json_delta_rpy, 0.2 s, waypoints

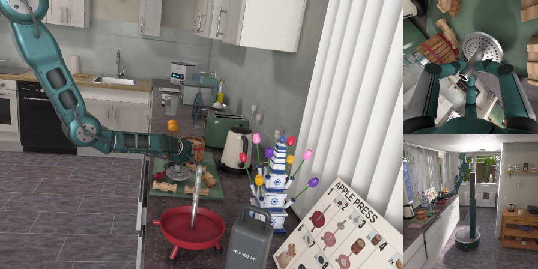R 546 322 943, 18 69 -70, -92 -13 -36, 20, tips 0 -19 152, 14 8 150, -17 10 152. Base. Camera 314 -850 1452, 24 92 -30, 97 -22 12

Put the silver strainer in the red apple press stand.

{"arm": {"position": {"x": 3.9, "y": -7.1, "z": 11.3}, "rotation": {"roll": -4.0, "pitch": 0.3, "yaw": 4.0}, "grip": 0.03, "thumb": {"thumb_x": 0.0, "thumb_y": 8.0, "thumb_z": -4.0}, "index": {"index_x": -1.0, "index_y": -2.0, "index_z": -1.0}, "middle": {"middle_x": 8.0, "middle_y": -9.0, "middle_z": -5.0}}}
